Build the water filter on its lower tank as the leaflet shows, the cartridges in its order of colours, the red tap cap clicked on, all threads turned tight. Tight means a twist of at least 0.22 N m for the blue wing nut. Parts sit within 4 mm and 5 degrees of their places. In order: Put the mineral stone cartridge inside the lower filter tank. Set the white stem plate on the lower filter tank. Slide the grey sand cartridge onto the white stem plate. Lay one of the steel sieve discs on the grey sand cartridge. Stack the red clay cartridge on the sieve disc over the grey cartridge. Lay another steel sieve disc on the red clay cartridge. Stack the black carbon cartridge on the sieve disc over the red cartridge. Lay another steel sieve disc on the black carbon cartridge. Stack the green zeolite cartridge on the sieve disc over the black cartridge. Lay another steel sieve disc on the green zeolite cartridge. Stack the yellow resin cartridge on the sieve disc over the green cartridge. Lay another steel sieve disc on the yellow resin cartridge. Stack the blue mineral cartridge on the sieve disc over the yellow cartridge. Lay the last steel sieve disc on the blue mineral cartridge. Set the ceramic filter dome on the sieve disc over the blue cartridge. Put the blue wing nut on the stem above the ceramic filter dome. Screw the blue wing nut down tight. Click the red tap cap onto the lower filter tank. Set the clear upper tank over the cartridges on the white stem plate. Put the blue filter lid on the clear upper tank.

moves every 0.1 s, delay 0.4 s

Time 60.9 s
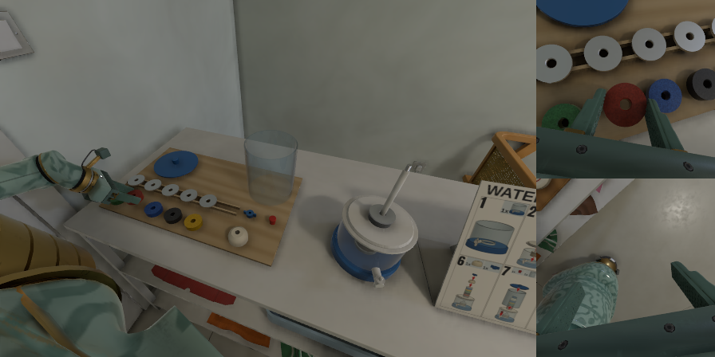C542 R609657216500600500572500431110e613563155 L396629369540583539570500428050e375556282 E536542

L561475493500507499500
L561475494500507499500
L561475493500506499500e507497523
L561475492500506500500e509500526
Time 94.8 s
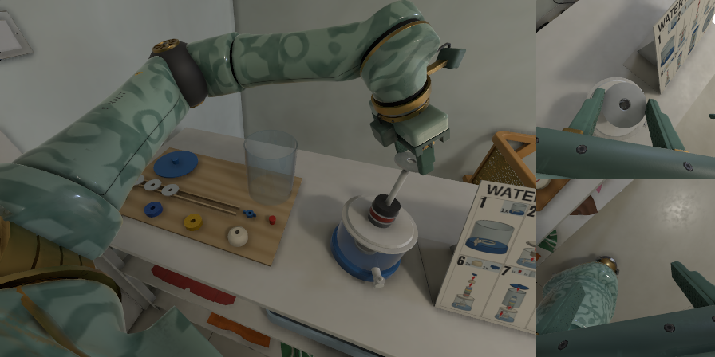C542 R609657216500600500572500431110e613563155 L566566331555583511520500402052e466532340 E536542

L500540500
L500539500
L499531499
L499519499
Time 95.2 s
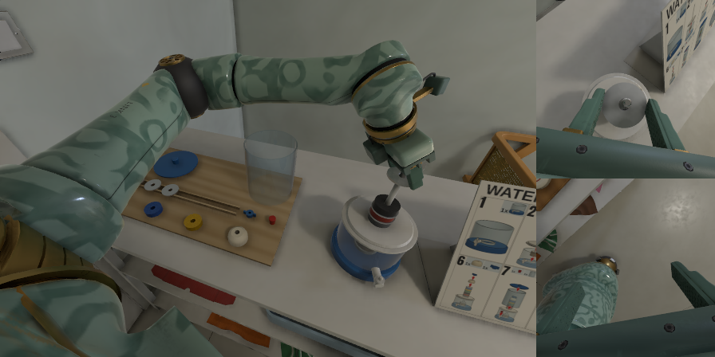C542 R609657216500600500572500431110e613563155 L565576331555583511520500402052e466536340 E536542

L499508500
hold
hold
hold
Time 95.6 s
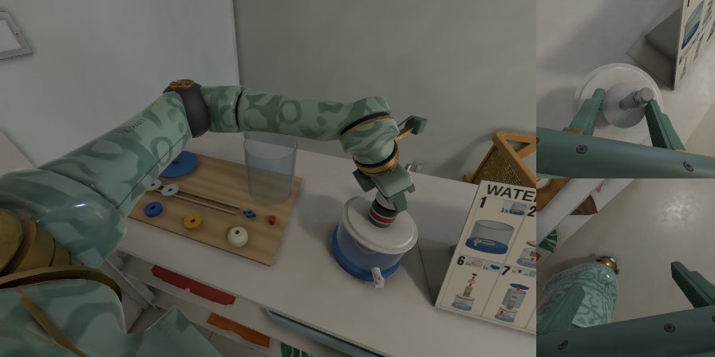C542 R609657216500600500572500431110e613563155 L565591331555583511520500402052e465545341 E536542

L500499499500500500510
L500499499500500500509
hold
hold
L493492500
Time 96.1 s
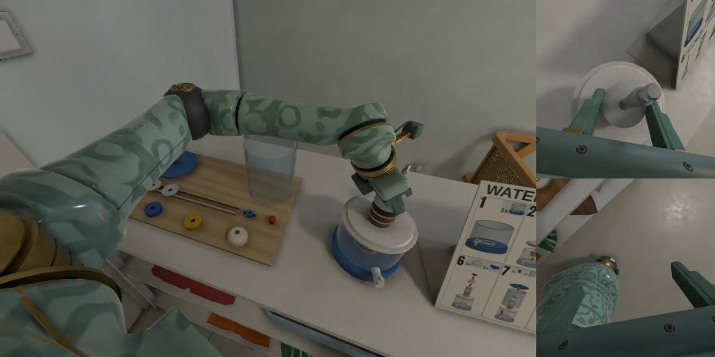C542 R609657216500600500572500431110e613563155 L565592331555583512520500402052e465547341 E536542

L482479498
L468477502500497500500
L454487510500492500500
L445500517499488500500
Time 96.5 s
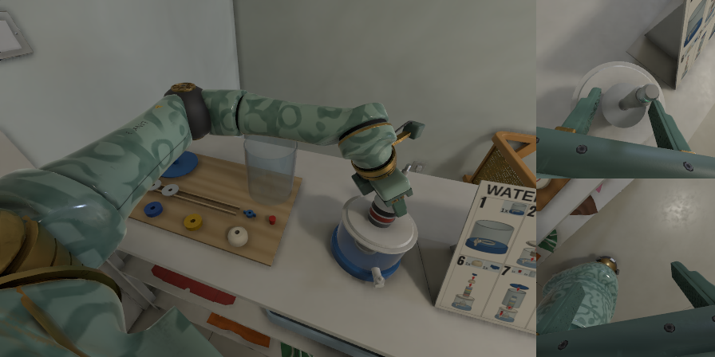C542 R609657216500600500572500431110e613563155 L565592330555583511520500402061e465547341 E536542

L441509522499487500500
L439515524500486500500
L439516524500486501500
L439516524500486501500e443502482
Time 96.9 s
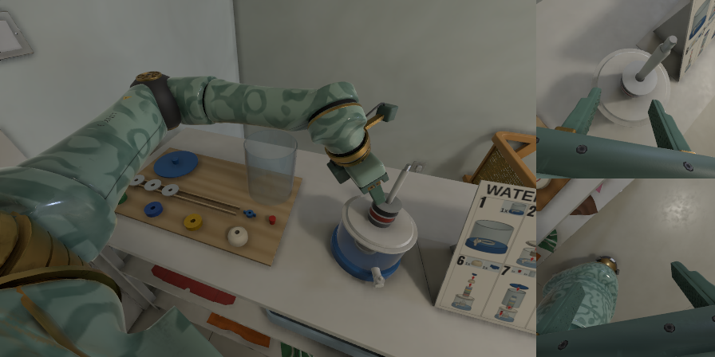C542 R609657216500600500572500431110e613563155 L546585334554582517530500405061e447543342 E536542

L438516524500485501500
L438516524500485500500
L438517524500486500500
L439515524500486501500
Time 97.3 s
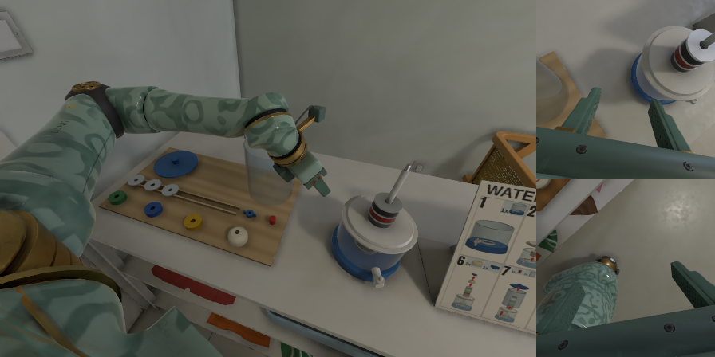C542 R609657216500600500572500431110e613563155 L524591343550582526547500412061e428546339 E536542

L439515524500485501500
L440515524500485501500
L439516524500486501500
L439515522500486500500e474496468
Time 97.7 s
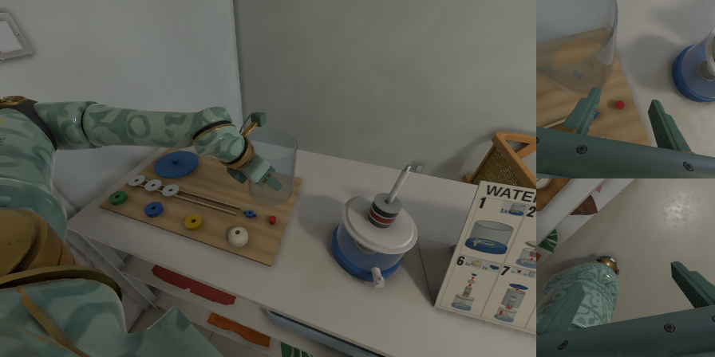C542 R609657216500600500572500431110e613564155 L494599355542582538567500426061e400547324 E536542

L438515522500486500500e478499469
L438515520500485500500
L437515516500485500500
L435516512500485501500
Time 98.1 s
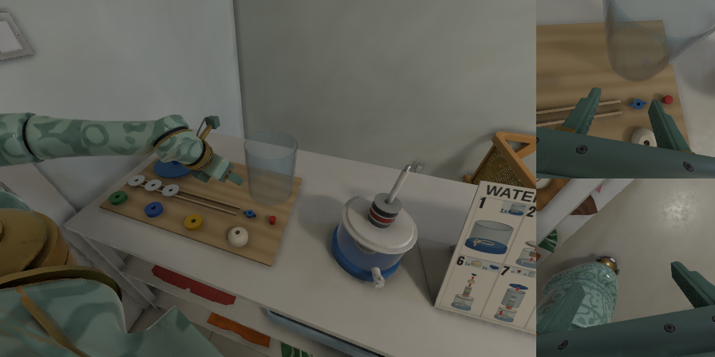C542 R609657216500600500572500431110e613564155 L470605364534583545580500439061e389545313 E536542

L436514510500486501500
L435514507500486500500
L434514503500485500500e491499476
L434514499500485501500e492502476
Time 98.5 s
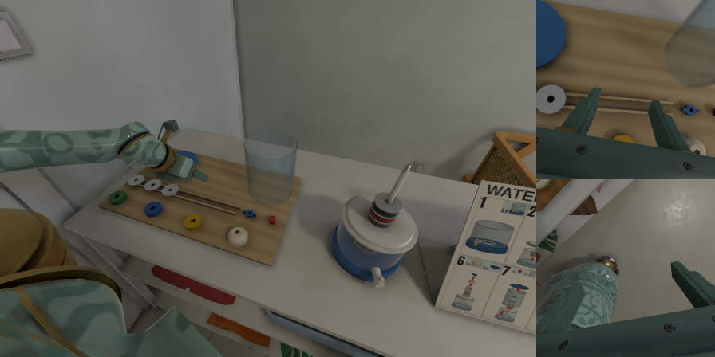C542 R609657216500600500572500431110e613563155 L439612372522583552592500461061e379543297 E536542

L435513497500486501500
L436513494500486500500
L435513492500485500500
L439512491500486501500
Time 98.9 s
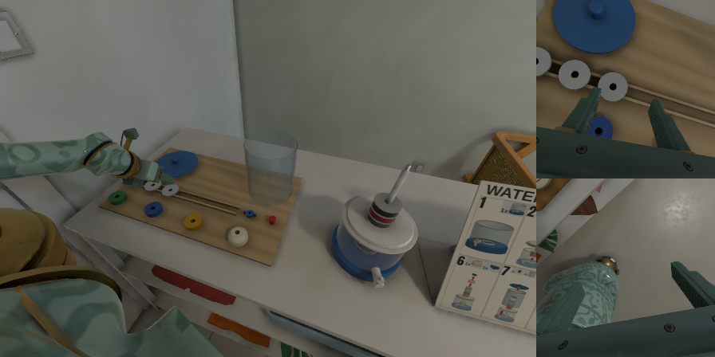C542 R609657216500600500572500431110e613564155 L414618374512583555598499480061e376542289 E536542

L449510493500489501500
L465507495500492500500
L483503497
L496500499
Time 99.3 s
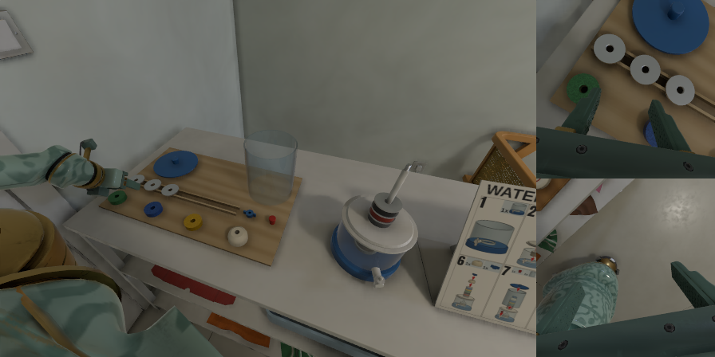C542 R609657216500600500572500431110e613563155 L386624371500583556600499501061e374541281 E536542

hold
hold
hold
hold
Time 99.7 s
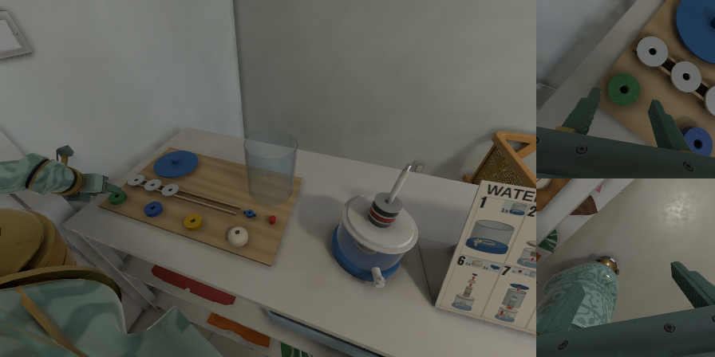C542 R609657216500600500572500431110e613563155 L374626369495583556599499510061e373541279 E536542

L501500500
hold
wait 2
L499509504
L499518509
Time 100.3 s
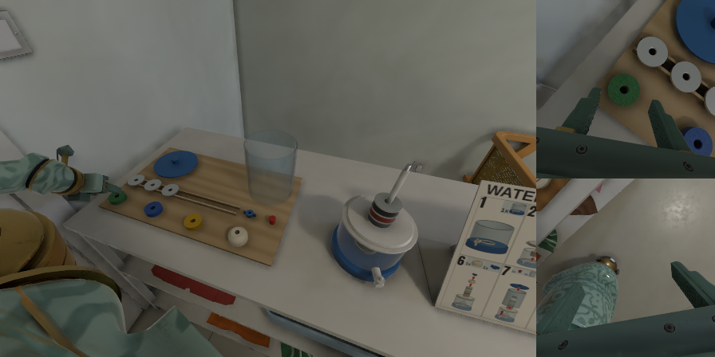C542 R609657216500600500572500431110e613563155 L374626369495583556599500510061e373541279 E536542

L498521511
L498518510500500501500e504512515
L499516509
L499513509
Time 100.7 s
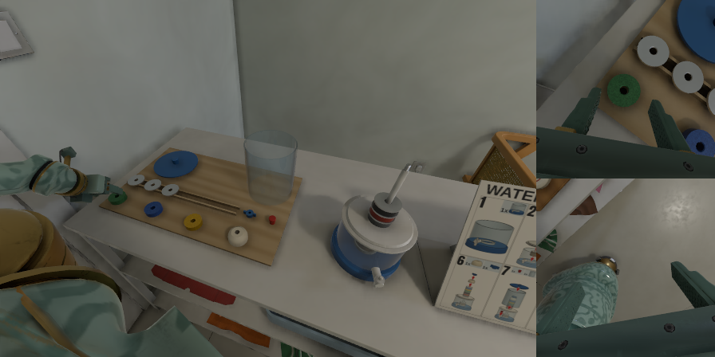C542 R609657216500600500572500431110e613563155 L374629371495583556599500510061e373542280 E536542

L499507505
hold
hold
hold
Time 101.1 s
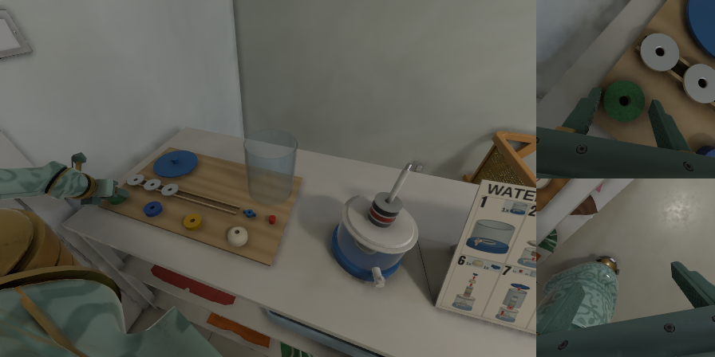C542 R609656216500600500572500431110e613563154 L373637375494583556599500510061e376547289 E536542

L500500500
hold
L500501500
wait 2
L499499499
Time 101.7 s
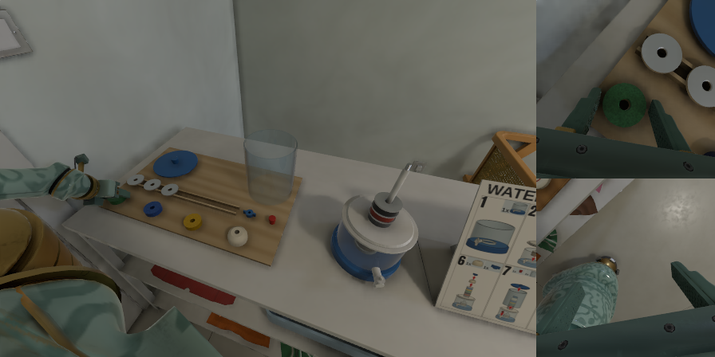C542 R609656216500600500572500431110e613563154 L373638376494583556599500510061e376547289 E536542

hold
L500500499501500500460
L500500500501500500460
L500500500500500500460
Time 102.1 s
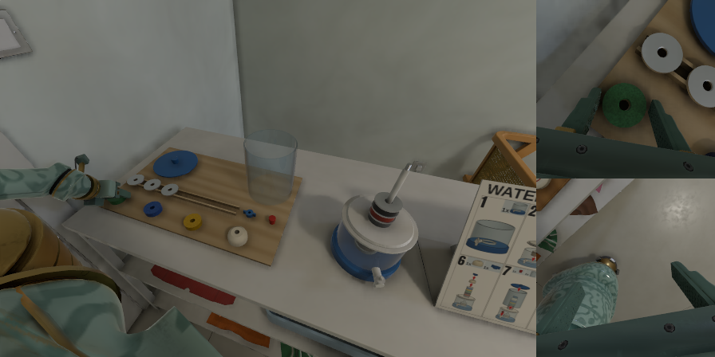C542 R609656216500600500572500431110e613563154 L373638376494583556599500510061e376547290 E536542

L500500500500500500490
L502491500500500500490
L505474500500500500490
L518464500500503500500
L537465501500509499500
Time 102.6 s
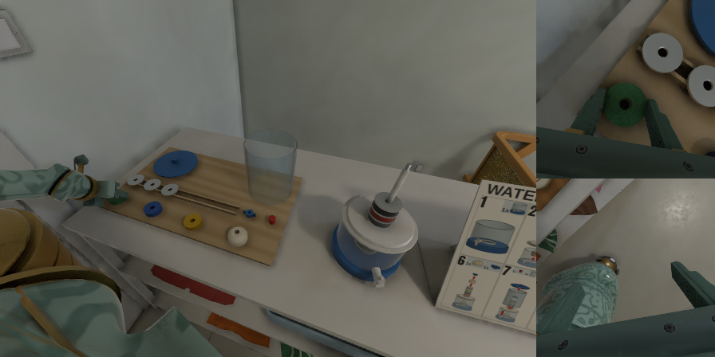C542 R609656216500600500572500431110e613563154 L373638376494582556599501510050e376547289 E536542

L551469502500513499500
L558473503500513500500e500495501
L560475502500513500500e501498505
L561474502500513499500e503498510
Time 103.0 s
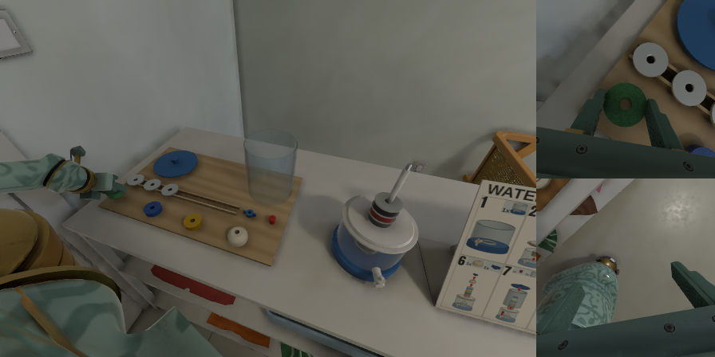C542 R609656216500600500572500431110e613563154 L376629376495582556600501509050e375543285 E536542

L560475502500514500500e504499513
L561475503500514500500
L560475502500513499500
L559475501500513499500
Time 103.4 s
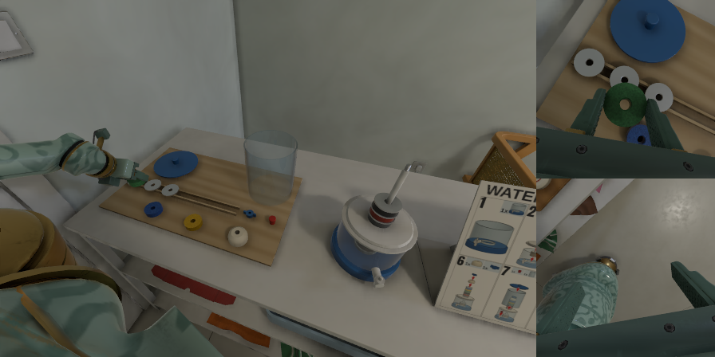C542 R609657216500600500572500431110e613564155 L400617377505582556599501490050e375541285 E536542

L560474500500513500500
L559475499500513500500
L560475497500514500500
L559476494500514499500
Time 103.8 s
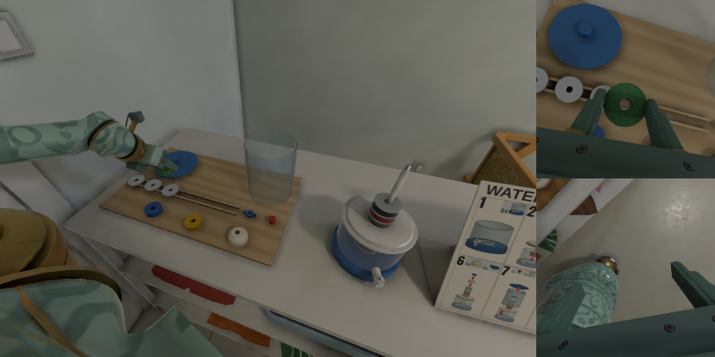C542 R609657216500600500572500431110e613564155 L430605378518582554595500468050e378541295 E536542

L559476490500514499500
L558477486500513500500
L557478482500513500500
L556479479500514500500
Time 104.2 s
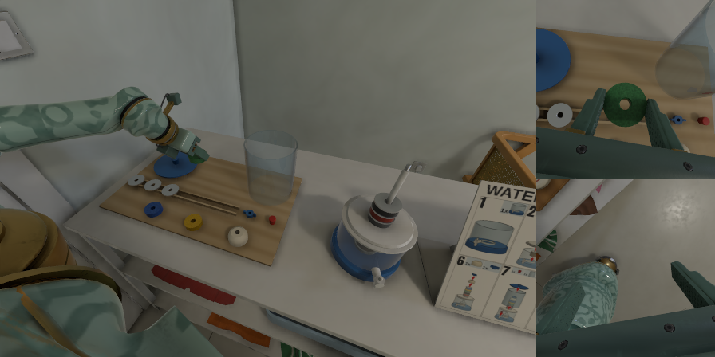C542 R609657216500600500572500431110e613564155 L453595378527583549587501451050e383542305 E536542

L555480475500514499500
L555481472500513499500e533497527
L555481469500513500500
L553482467500513500500
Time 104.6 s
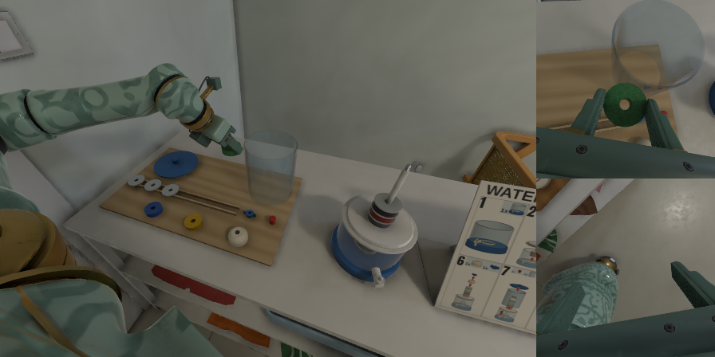C542 R609657216500600500572500431110e613564155 L478585372536583543576501435050e393545318 E536542

L552483467500513500500
L552483467500513499500
L552483467500513499500
L552482467500514500500
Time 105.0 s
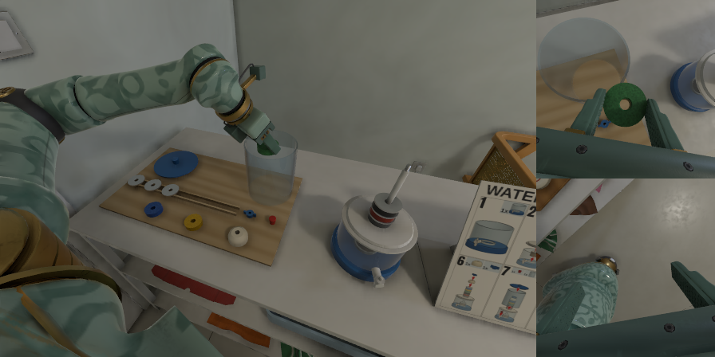C542 R609657216500600500572500431110e613564155 L503577360544583535561501421050e409544331 E536542

L552482467500514500500
L552482467500513499500e552486505
L547484469500512499500
L537487475500510500500
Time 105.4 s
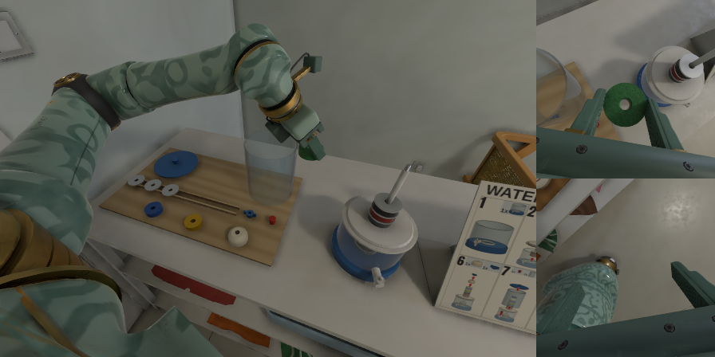C542 R609657216500600500572500431110e613564155 L529569344551583524542501409050e435541341 E536542

L525491483499506499500
L510496493
L501499499500501499500
hold
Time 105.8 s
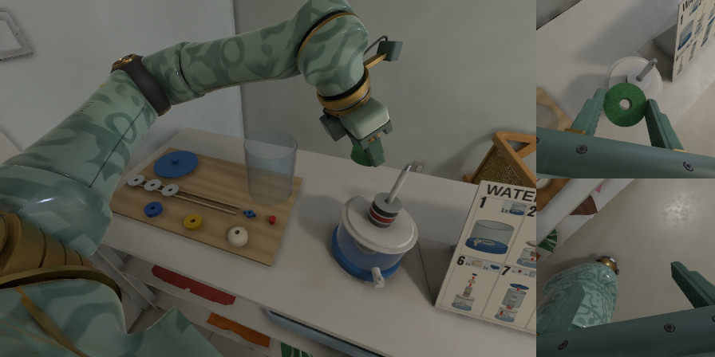C542 R609657216500600500572500431110e613563155 L548562332554583515526501403050e451536342 E536542

hold
L510499502
L521498505500499500500
L524499506
